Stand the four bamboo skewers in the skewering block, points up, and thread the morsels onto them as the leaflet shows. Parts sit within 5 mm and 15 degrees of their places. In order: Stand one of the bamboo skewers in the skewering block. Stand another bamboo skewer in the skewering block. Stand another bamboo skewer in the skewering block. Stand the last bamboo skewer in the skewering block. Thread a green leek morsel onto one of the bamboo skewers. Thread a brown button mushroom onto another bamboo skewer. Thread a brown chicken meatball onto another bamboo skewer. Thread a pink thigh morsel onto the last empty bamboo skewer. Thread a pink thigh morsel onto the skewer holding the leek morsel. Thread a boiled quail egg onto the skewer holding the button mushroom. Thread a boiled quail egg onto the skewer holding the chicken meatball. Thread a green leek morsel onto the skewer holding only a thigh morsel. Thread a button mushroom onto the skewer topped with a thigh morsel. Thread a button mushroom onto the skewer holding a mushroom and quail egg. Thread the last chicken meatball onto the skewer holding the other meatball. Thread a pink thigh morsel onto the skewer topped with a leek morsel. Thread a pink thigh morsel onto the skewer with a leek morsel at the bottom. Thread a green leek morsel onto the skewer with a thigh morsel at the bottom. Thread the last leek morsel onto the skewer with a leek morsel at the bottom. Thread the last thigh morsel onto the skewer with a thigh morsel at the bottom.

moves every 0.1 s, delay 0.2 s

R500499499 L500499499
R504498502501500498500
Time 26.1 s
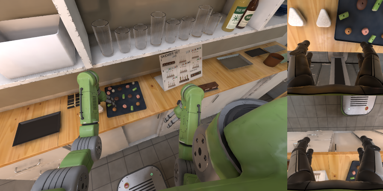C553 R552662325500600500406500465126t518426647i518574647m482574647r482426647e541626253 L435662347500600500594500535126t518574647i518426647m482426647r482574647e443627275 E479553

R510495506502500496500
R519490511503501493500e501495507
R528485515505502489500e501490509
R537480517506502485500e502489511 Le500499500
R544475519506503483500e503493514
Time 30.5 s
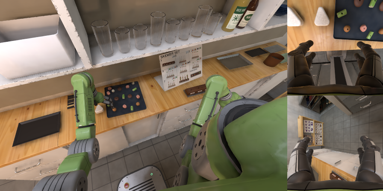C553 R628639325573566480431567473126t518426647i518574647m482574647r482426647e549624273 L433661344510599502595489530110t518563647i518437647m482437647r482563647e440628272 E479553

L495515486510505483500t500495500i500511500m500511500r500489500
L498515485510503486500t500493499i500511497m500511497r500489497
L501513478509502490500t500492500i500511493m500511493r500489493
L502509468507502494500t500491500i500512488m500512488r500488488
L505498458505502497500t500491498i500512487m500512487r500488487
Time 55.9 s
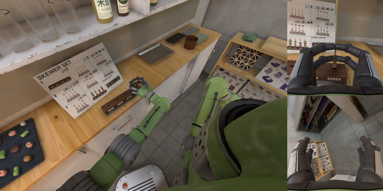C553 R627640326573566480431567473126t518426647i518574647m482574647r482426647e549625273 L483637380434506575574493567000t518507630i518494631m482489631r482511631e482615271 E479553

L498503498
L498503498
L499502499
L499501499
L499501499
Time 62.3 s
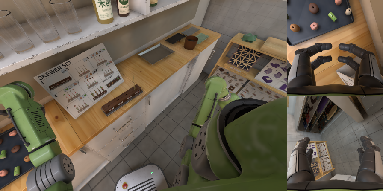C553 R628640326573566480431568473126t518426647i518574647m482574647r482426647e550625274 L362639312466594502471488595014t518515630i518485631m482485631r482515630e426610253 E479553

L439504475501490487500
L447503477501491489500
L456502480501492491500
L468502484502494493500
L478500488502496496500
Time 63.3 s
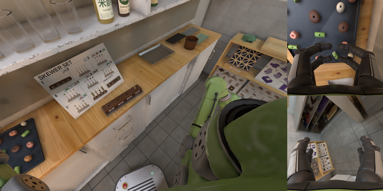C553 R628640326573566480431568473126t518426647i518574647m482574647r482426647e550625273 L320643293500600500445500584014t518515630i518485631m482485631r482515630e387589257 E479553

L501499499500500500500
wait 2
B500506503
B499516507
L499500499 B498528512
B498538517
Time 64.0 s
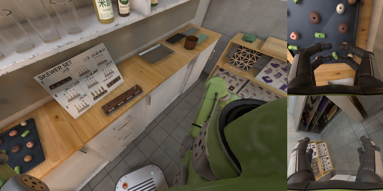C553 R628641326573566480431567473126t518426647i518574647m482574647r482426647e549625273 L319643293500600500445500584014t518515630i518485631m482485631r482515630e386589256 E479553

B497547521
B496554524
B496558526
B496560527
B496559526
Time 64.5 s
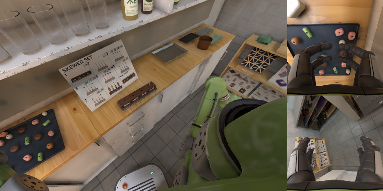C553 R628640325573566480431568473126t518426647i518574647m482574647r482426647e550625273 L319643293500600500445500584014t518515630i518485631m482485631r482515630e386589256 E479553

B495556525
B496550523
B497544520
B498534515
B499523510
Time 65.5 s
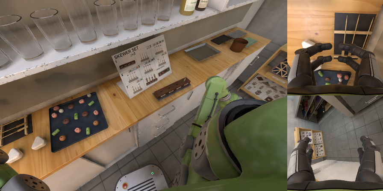C553 R629640326573566480432568473126t518426647i518574647m482574647r482426647e552625274 L320643294500600500445500584014t518515630i518485631m482485631r482515630e388589257 E479553

hold
hold
hold
hold
hold
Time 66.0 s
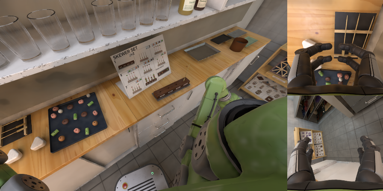C553 R628640326573566480432568473126t518426647i518574647m482574647r482426647e551625273 L319643293500600500445500584014t518515630i518485631m482485631r482515630e387589257 E479553

E510499
E532497
E563493
E597490
E625487
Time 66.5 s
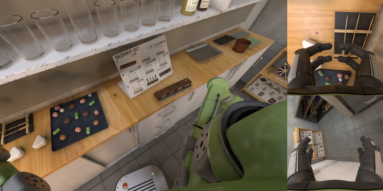C553 R631640321572566477430568476126t518426647i518574647m482574647r482426647e552625271 L322643300500600500449500586014t518515630i518485631m482485631r482515630e388589261 E481553

E645485
E654484
E651484
E638486
E614488
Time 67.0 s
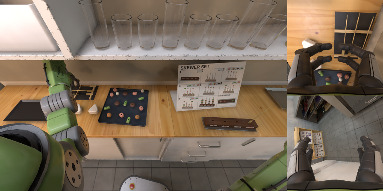C549 R660642225545566439429568521126t518426647i518574647m482574647r482426647e567627232 L398644390500600500509500600014t518515630i518485631m482485631r482515630e428591320 E517549

E583492
hold
hold
hold
hold
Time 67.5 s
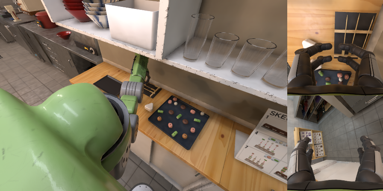C546 R633643137504566425453568556126t518426647i518574647m482574647r482426647e558628194 L503646419500600500562500579014t518515630i518485631m482485631r482515630e490592343 E550546

hold
hold
hold
Re502505500 L507504505
L515509511
L519512514
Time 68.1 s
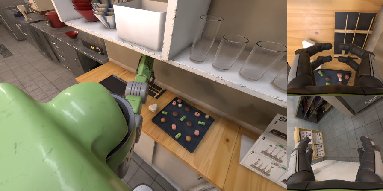C546 R630643133502566425454568558126t518426647i518574647m482574647r482426647e557628192 L508646419500600500564500577014t518515630i518485631m482485631r482515630e493592343 E552546

L518510514501499500500
L513508510
L508503505
L503500501
hold
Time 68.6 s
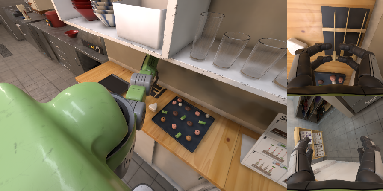C546 R630641133502566425454568558126t518426647i518574647m482574647r482426647e557628192 L516650425500600499563501578014t518515630i518485631m482485631r482515630e497586350 E552546

L500499499
hold
hold
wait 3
L500499497
hold
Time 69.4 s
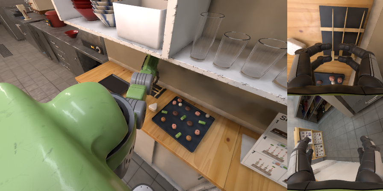C546 R630641133502566425454568558126t518426647i518574647m482574647r482426647e558628192 L517650426500600500563500578014t518515630i518485631m482485631r482515630e498585351 E552546

hold
hold
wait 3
L501505495
L502513492
L503520490499500499500
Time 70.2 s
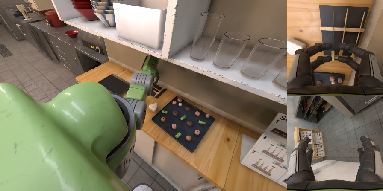C546 R630641133502566425454568558126t518426647i518574647m482574647r482426647e558628192 L517650426500600500563500578014t518515630i518485631m482485631r482515630e498586350 E552546

L504522490
L503520492
L501515495
L499509498
L499506498
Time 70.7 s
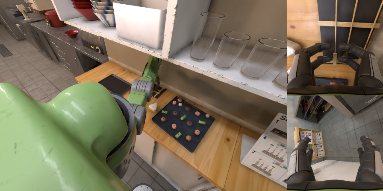C546 R630641133502566425454568558126t518426647i518574647m482574647r482426647e558628192 L519660422501600499563500578014t518515630i518485631m482485631r482515630e498593348 E552546

hold
hold
hold
Lt500495500i500505500m500505500r500495500
hold
Lt500495500i500506500m500505500r500495500
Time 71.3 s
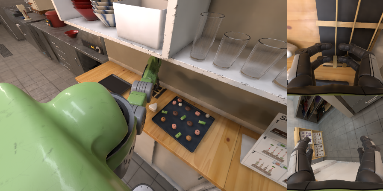C546 R630641133502566425454568558126t518426647i518574647m482574647r482426647e558628192 L519663422501600499563500578014t518515630i518485631m482485631r482515630e498595347 E552546

Lt500496500i500506500m500505500r500495500
Li500506500m500501500r500500499
Lt500497500r500500499
Lt500496500m500500499r500500499
Lt500500499i500502498m500503498r500497499
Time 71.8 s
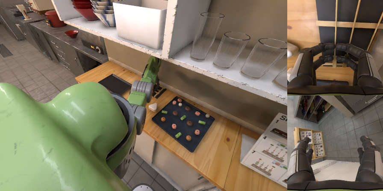C546 R630641133502566425454568558126t518426647i518574647m482574647r482426647e558628192 L519663422501600499563500578000t518508631i518493631m482489632r482511631e498595348 E552546

Lt500497497i500507495m500508495r500492496
Lt500494495i500512492m500513493r500488493
Lt500492494i500514490m500515491r500485491
Li500514491
hold
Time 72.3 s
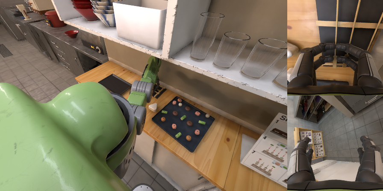C546 R630641133502566425454568558126t518426647i518574647m482574647r482426647e558628192 L519663422501600499563500578000t518508630i518494631m482489631r482512631e498595347 E552546

hold
L500487499500501500500
L502474498501502501500
L512469491503503503500
L523474481504505505500
L536476470507508507500
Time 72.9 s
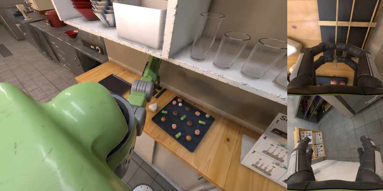C546 R630641133502566425454568557126t518426647i518574647m482574647r482426647e558628192 L519656421500600500565500576000t518508630i518494631m482489631r482512631e499593347 E552546

L544478462509510509500
L549479455510511511500
L549479452512511511500
L548481450512511510500
L547482449512512510500
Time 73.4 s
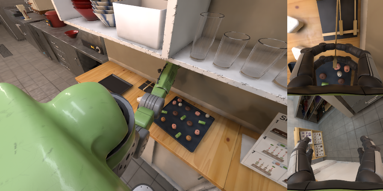C546 R630641133502566425454568558126t518426647i518574647m482574647r482426647e557628192 L539644405487598517576498565000t518508630i518494631m482489631r482512631e509600331 E552546

L546483450513512510500
L545484448514512509500
L544485447514512509500
L543486447514512509500
L542487446515513509500
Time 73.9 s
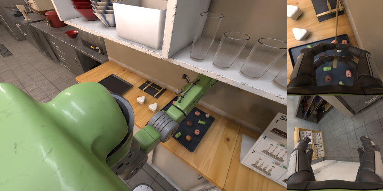C546 R630641134502566425454568558126t518426647i518574647m482574647r482426647e557628192 L563635379478587545588498547000t518508630i518494631m482489631r482512631e519606308 E552546

L541488446515513509500
L537489450514512508500
L532490455513511507500
L525492464511510505500t500493495m500514492r500484490
L518494473508507504500
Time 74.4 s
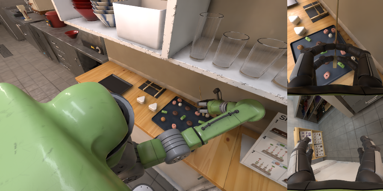C546 R630641134502566425454568558126t518426647i518574647m482574647r482426647e557628193 L585628353479568571597503526000t518508630i518494631m482490631r482512631e526607289 E552546

L511496483505505503500
L506497490503503501500
L502499495
hold
L499500500500500500500
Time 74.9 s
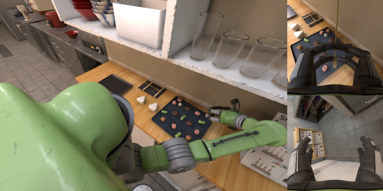C546 R630641134502566425454568558126t518426647i518574647m482574647r482426647e557628193 L593625342484558580599505516000t518508630i518494631m482489631r482512631e528607281 E552546

hold
hold
B499493496
B499482488
B497469480
B496459473
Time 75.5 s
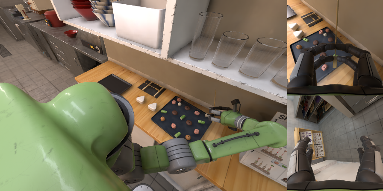C546 R630641133503565424454568557126t518426647i518574647m482574647r482426647e558627192 L593626341484558580599505516000t518508630i518494631m482489631r482512631e529607280 E552546

B495451468
B495447465
B494447465
B495450467
L496499502 B496457471
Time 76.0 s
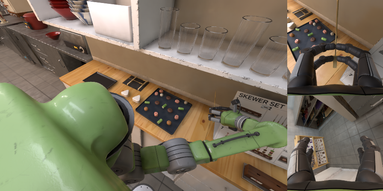C546 R630642134502566425454567558126t518426647i518574647m482574647r482426647e555628196 L593626342484558580599506516000t518508630i518494631m482489631r482512631e526608284 E552546

Li500513492r500483489 B497467477
B498479486
B499492494
hold
hold
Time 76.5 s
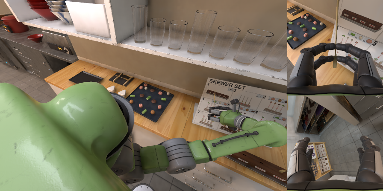C545 R629642135502566425454567558126t518426647i518574647m482574647r482426647e556628195 L592625343483558580598506516000t518508630i518494631m482489631r482512631e527608284 E552546

hold
hold
hold
hold
hold
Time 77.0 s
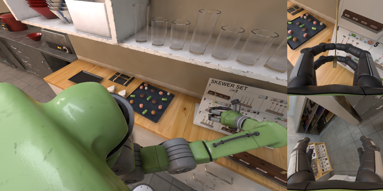C546 R630641133502566425454568558126t518426647i518574647m482574647r482426647e558628192 L593625342484558580599505516000t518508630i518494631m482489631r482512631e529607281 E552546

hold
hold
hold
E492500
E472501
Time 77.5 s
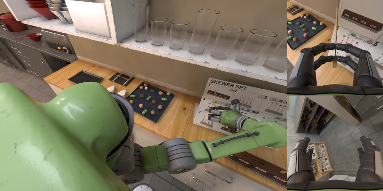C546 R630641134502566425454568558126t518426647i518574647m482574647r482426647e557628193 L593625342484558580599505516000t518508630i518494631m482489631r482512631e529608281 E552546

E441502
E408504
E379505
E357506
E346506
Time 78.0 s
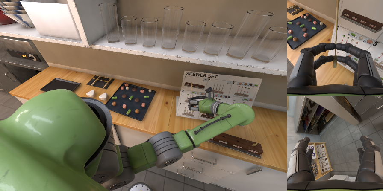C546 R649641170521566428441567544126t518426647i518574647m482574647r482426647e564627208 L561625362464558573591506540000t518508630i518494631m482489631r482512631e514607287 E537546

E345506
E354506
E373505
E402504
E437503
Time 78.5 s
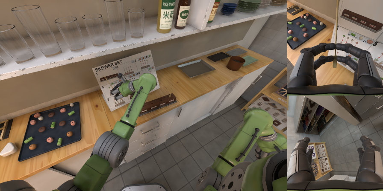C548 R646640293566566464427567489126t518426647i518574647m482574647r482426647e559627260 L448624366423558526536506593000t518508630i518494631m482489631r482512631e468607280 E492548

Lm500514492r500483487
hold
hold
hold
hold
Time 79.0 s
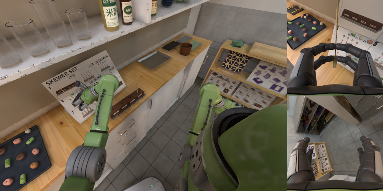C549 R622640331574566484433567469126t518426647i518574647m482574647r482426647e547626275 L411624346419558504508506599000t518507630i518494631m482489631r482512630e455606269 E476549

hold
L510500504502503503500
L523501511503507506500
L536503518504511509500
L545503523506513511500
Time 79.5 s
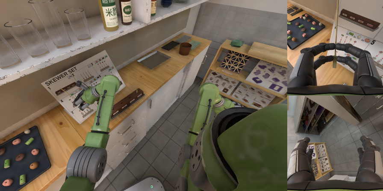C549 R622640332574566484433568469126t518426647i518574647m482574647r482426647e547626275 L414624347417556507511504599000t518507630i518494631m482489632r482512630e456607269 E476549

L553504527507516513500m500515491r500484490
L558504530508518514500
L560505530509520514500
L559505530509520514500
L559506529509520514500
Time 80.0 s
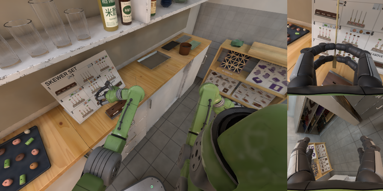C549 R622640332574566484433567469126t518426647i518574647m482574647r482426647e547626275 L440626362412534534536499593000t518507630i518494631m482489632r482511629e466612268 E476549

L557506529509520514500
L551507525508519513500
L543508521507516511500t500494496m500516490
L529513513505512507500
L517518507503508504500
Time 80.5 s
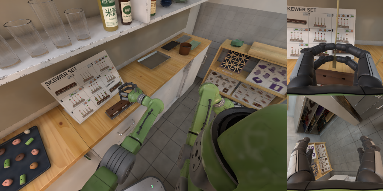C549 R622640332574566484433567469126t518426647i518574647m482574647r482426647e547626275 L469629378424507564565499576000t518507630i518494631m482489632r482511629e478614270 E476549

L506518502
L500512500
L498506499
Lm500516489r500485492
hold
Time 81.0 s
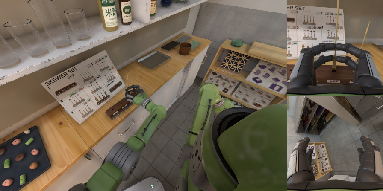C549 R622640331574566484433567469126t518426647i518574647m482574647r482426647e547626275 L475636381430500571571500570000t518507630i518494631m482489632r482511629e482614272 E476549

hold
hold
hold
L498499498
hold
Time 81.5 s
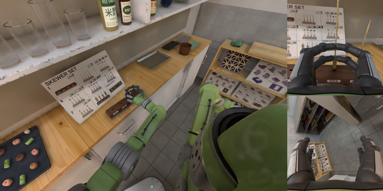C549 R622640332574566484433567469126t518426647i518574647m482574647r482426647e547626275 L475636381430500571571500570000t518507631i518494631m482489632r482512630e481614272 E476549

hold
hold
hold
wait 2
L499500498501500499500
L498501497503499496500
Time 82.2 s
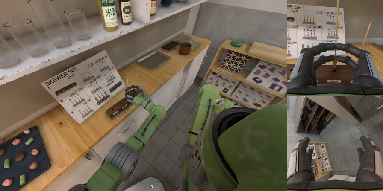C549 R622640332574566484433567469126t518426647i518574647m482574647r482426647e547626275 L475636381430500571571500570000t518508631i518494631m482489632r482512631e481615272 E476549

L497503495505498494500
L497503495505498494500
L497504496505499495500
L498503497504500496500
L498503498
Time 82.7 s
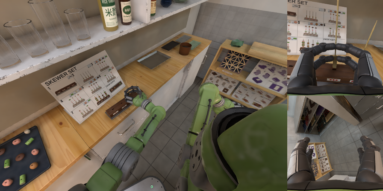C549 R622640332574566484433567469126t518426647i518574647m482574647r482426647e547626275 L474638380429501570570491571000t518508631i518494631m482489632r482512631e481615272 E476549

L499502499
L499502499
L499502498
L500502498
L500502498499500501500
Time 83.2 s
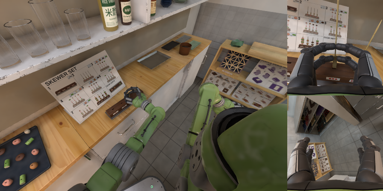C549 R622640332574566484433568469126t518426647i518574647m482574647r482426647e547626275 L474639380429501570569486571000t518508631i518494631m482489632r482512631e481616272 E476549

L499503498498500501500
L499503498498500502500
L499503499497500503500
L500504499496500503500
L501505500495500504500
